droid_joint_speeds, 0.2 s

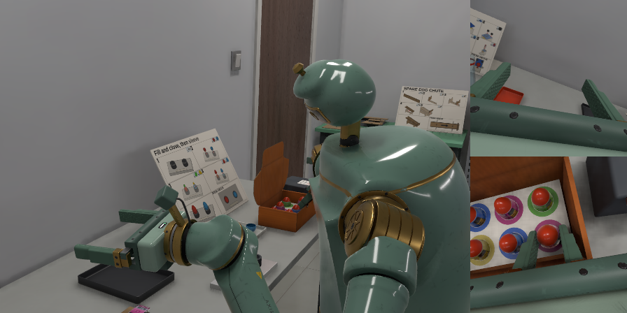R joints -6 29 99 91 95 -125 -8, 127 -733 43, 54 -26 -80, -42 -91 1, 32. L joints 36 50 -2 141 55 -66 -124, 553 247 322, 94 -35 -7, -33 -93 13, 110. Torso joints 199. Base. Camera 336 1022 650, 2 -97 -24, -100 -3 2

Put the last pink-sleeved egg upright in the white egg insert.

[0.00, 0.00, -0.01, 0.01, 0.00, 0.00, 0.01, 0.57, 0.00, 0.00, 0.00, -0.01, 0.00, 0.00, 0.00, 0.00, 0.000, 0.000, 0.000, 0.00]
